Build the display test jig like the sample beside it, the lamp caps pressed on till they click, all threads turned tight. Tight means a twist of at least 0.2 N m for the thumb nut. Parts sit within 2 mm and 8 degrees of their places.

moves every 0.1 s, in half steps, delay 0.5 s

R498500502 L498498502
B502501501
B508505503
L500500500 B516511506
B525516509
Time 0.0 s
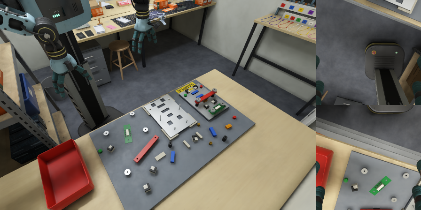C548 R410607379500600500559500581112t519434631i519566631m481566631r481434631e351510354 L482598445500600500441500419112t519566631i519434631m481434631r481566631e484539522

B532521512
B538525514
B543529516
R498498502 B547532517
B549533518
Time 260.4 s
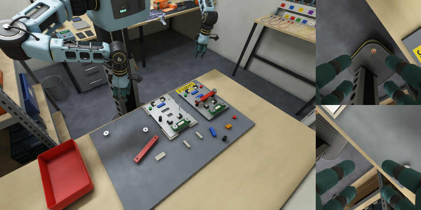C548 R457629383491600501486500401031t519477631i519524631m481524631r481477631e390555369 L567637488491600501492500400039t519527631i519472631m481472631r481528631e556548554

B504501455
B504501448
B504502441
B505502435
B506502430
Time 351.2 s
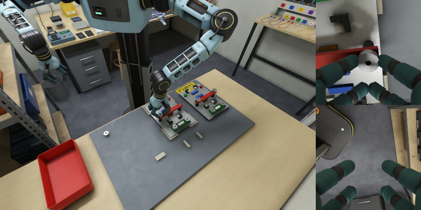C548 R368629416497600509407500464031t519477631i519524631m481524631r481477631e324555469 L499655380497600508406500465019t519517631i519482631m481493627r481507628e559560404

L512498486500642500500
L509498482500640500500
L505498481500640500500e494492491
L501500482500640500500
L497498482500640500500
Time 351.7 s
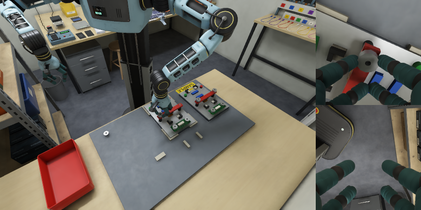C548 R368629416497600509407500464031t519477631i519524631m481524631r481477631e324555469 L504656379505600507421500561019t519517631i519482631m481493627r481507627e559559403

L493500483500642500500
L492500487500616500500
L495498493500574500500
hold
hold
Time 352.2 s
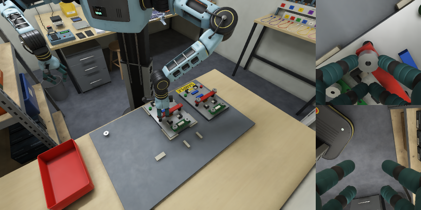C548 R368629416497600509407500464031t519477631i519524631m481524631r481477631e324555469 L505656376509600499511500599019t519517631i519482631m481493627r481507627e558558402

L500500500
hold
Lt500493498i500511496
L500498502t500498499i500504499m500501500
L501496504500494500500t500501500i500499500m500499500r500501500
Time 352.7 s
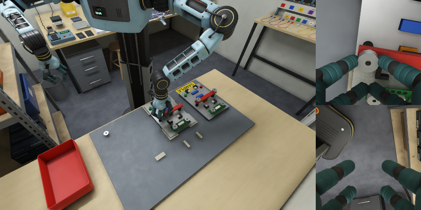C548 R368629416497600509407500464031t519477631i519524631m481524631r481477631e324555469 L504656373506600493574500568020t519517631i519481631m481493627r481507627e558557402

L503496508500454500500t499503500i500497500m500497500r500503500
L508498513500408500500t499504500i500495500m500495500r500505500
L509498519500372500500t500503500
L508498523500358500500i500498500m500494501r500506501
L504498524500354500500m500492503r500507503
L499500522500352498500i500501500m500492503r500508503e498504498
L495500521500352498500t499500500m500492503r500507503e498504498
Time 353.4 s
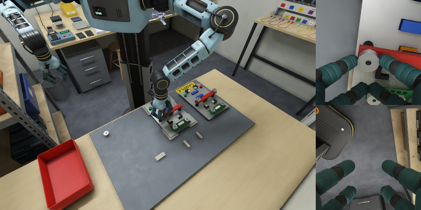C548 R368629416497600509407500464031t519477631i519524631m481524631r481477631e324555469 L504655373506600494569500572023t519519631i519480631m481492627r481508627e559557402

L491500518500360498500t499495500i500506500m500501502r500499502e498504498
L492500513500400500500m500502501e500502500
L495502509500446500500t500495500i500506500
Lt500501500i500501500m500504500r500495500
Lt500501500m500504500r500495500
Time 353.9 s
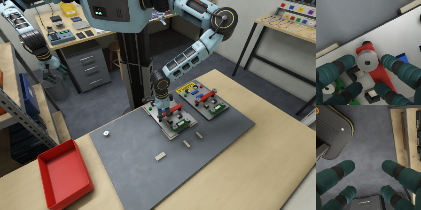C548 R368629416497600509407500464031t519477631i519524631m481524631r481477631e324555469 L505655377508600502478500598029t519522631i519477631m481484629r481517629e559559403

Lm500504500r500495500
Lm500504500r500495500
Lm500504500r500495500
Lm500504500r500495500
Lm500504500r500495500
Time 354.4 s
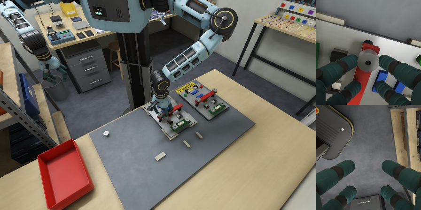C548 R368629416497600509407500464031t519477631i519524631m481524631r481477631e324555469 L504655379506600507423500564022t518519631i519481632m481484631r481516631e559559403

Lm500504500r500495500
Lm500504501r500497500
Lm500505500
Lt500489496i500518493m500515492r500484491
Lt500478490i500533483m500529480r500469479
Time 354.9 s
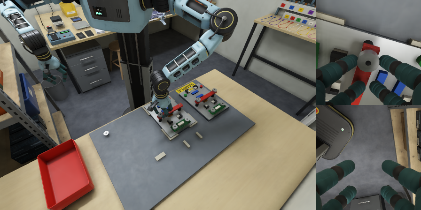C548 R368629416497600509407500464031t519477631i519524631m481524631r481477631e324555469 L504656379506600507423500564023t518520631i519480632m481489631r481509631e559559403

L502498502498508500500t500471484i500543471m500538467r500460465
L502498500498518500500m500537469r500461467
L504498497500538500500
L505498495500556500500
L505498493500570500500
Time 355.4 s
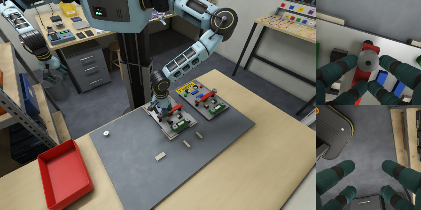C548 R368629416497600509407500464031t519477631i519524631m481524631r481477631e324555469 L504656379506600507423500564021t518519631i519481631m481493632r481506632e559559403

L505496493500572500500
L503496495500554500500
L502498498
hold
hold
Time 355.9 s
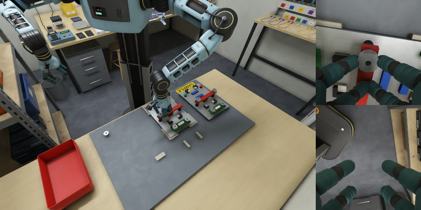C548 R368629416497600509407500464031t519477631i519524631m481524631r481477631e324555469 L505656379507600506436500577017t519516630i519483631m481495630r481504631e559559403

hold
hold
L500496502t499486494i500524489m500521487r500478486
Lt500499500i500499500m500499500r500499500
Lt500502500i500498500m500498500r500502500
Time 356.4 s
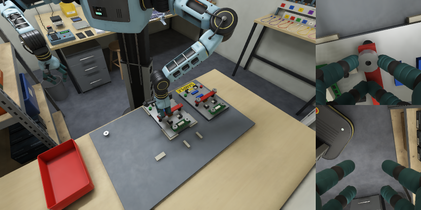C548 R369629416497600509407500464031t519477631i519524631m481524631r481477631e324555469 L505656378509600503464500593018t519517630i519483631m481495630r481504631e559559403

L500496502t500504500i500496500m500496500r500504500
L500496502t500508500i500493500m500487500r500513500
Lt499510500i500492499m500486500r500517499
Lt499505501i500496500m500487500r500515500
Lt499499501i500501500
L498488500500498500500t500498500i500501500m500494500r500506500
L492466501500494500500t500499500
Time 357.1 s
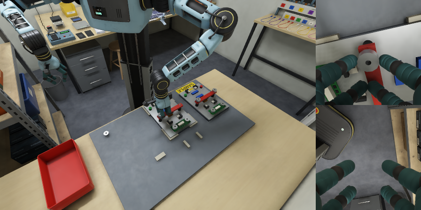C548 R368629416497600509407500464031t519477631i519524631m481524631r481477631e324555469 L505655378509600503465500594025t520520630i519479631m481491631r481507631e559559403

L469458499500476500500
L432466494500446500500
L393482489500416500500
L362492483500392500500e414542429
L343498480498380500500
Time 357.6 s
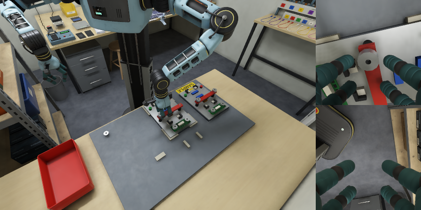C548 R368629416497600509407500464031t519477631i519524631m481524631r481477631e324555469 L505654377509600503464500593034t519525631i519475631m481476631r481524631e559558403

L334498478498372500500
L330498476498370500500
L330498474498368502500
L329500470498370502500
L331506466498370502500
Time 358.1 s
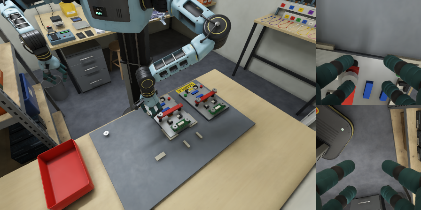C548 R368629416497600509407500464031t519477631i519524631m481524631r481477631e324555469 L487649375506600507424500565034t519525631i519475631m481474631r481525631e551562395

L342524464498378500500
L367554468498396500500
L405568476498424500500
L447560488496454503500
L481540495
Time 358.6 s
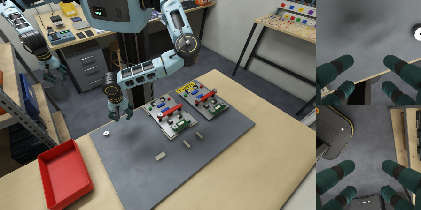C548 R368629416497600509407500464031t519477631i519524631m481524631r481477631e324555469 L451649368499600509403501477034t519526631i519475631m481474631r481525631e526573384

hold
L504508497
hold
hold
L502500502
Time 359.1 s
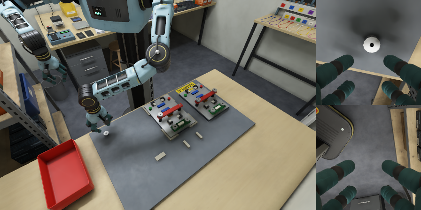C548 R368629416497600509407500464031t519477631i519524631m481524631r481477631e324555469 L428659362494600507434501425034t519526631i519475631m481474631r481525631e500581385

hold
hold
hold
L506498501
hold
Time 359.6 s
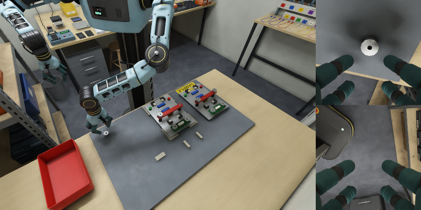C548 R368629416497600509407500464031t519477631i519524631m481524631r481477631e324555469 L428661361493600506435500424034t519526631i519475631m481474631r481525631e499582386

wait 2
L504512497
L503524495
L503536495
L503540495t500496500i500505500m500505500r500495500
L504536497
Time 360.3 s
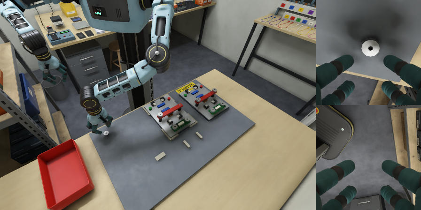C548 R368629416497600509407500464031t519477631i519524631m481524631r481477631e324555469 L428661361493600505435500424034t519526631i519475631m481474631r481525631e500582386

L504526499t500496500
L502514502t500496500i500505500m500504500r500495500
Lt500496500i500505500m500504500r500495500
Lt500496500i500505500m500504500r500495500
Lt500495500i500505500m500504500r500495500
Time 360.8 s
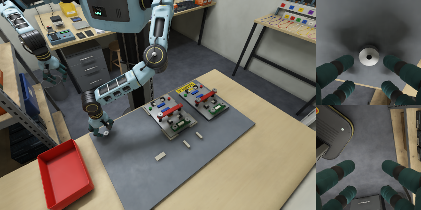C548 R368629416497600509407500464031t519477631i519524631m481524631r481477631e324555469 L429667360494600506435500424031t519524631i519476631m481476631r481524631e497584387

L502500502500500500500t500501500i500501500m500504500r500495500
Lm500504500r500495500
Li500500499m500504500r500495500
Lm500504500r500495500
Lm500504500r500495500
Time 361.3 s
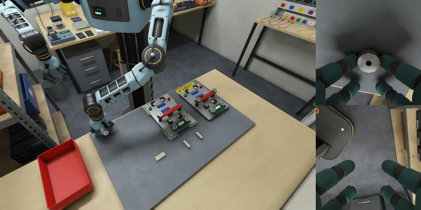C548 R368629416497600508407500464031t519477631i519524631m481524631r481477631e324555469 L429670360493600505435500424022t519519631i519481631m481482631r481517631e496585388

Lm500504500r500495500
Lm500499500r500495500
Lt500497499i500505499m500504499r500496498
Lt500491497i500514495m500512494r500488494
Lt500485494i500523490m500521489r500481488
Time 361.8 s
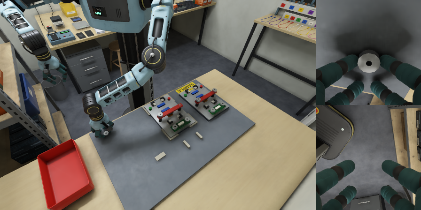C548 R368629416497600509407500464031t519477631i519524631m481524631r481477631e324555469 L429670360494600505435500424023t519520631i519481631m481487631r481510631e496585388

Lt500484494i500523489m500521488r500481488
Li500523490m500520489
L502490502
L504474501
L517446503500488500500t500486495
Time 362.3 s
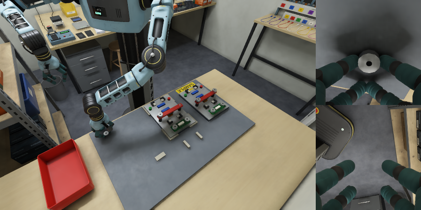C548 R368629416497600509407500464031t519477631i519524631m481524631r481477631e324555469 L429670360494600505435500424020t519519630i519483630m481492630r481504630e496585388

L536414511500470500500
L570400519500444500500
L604408528500418500500
L631434536500400500500
L644462538502388500500
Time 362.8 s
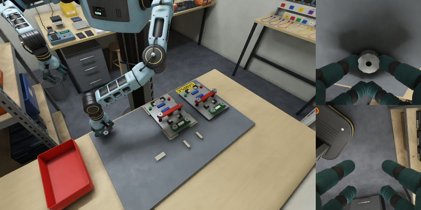C548 R368629416497600509407500464031t519477631i519524631m481524631r481477631e324555469 L429668360494600505435500424018t519517630i519483630m481493629r481503629e497584387

L650484539502384500500
L654494538502382498500
L658500540502382498500
L660500542502382498500
L663500543502382498500
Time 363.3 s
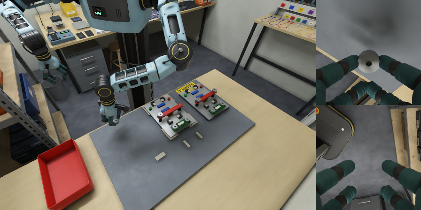C548 R368629416497600509407500464031t519477631i519524631m481524631r481477631e324555469 L446651365491600501479499402018t519518630i519483630m481493629r481503629e520580386

L665498545502384500500
L667498546500384500500
L668498550500384498500
L664498551502386498500
L660498552502388498500
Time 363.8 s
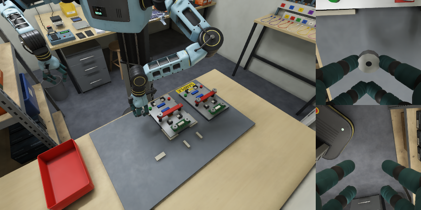C548 R368629416497600509407500464031t519477631i519524631m481524631r481477631e324555469 L478650374493600494560500420018t519518630i519483630m481493629r481503629e549574400

L637502545500406498500e527410553
Re500502500 L598508533500432498500e518456548
Re500500500 L560516523500456500500e513498546
L531516515502476500500e511516533
L514512510e507514517
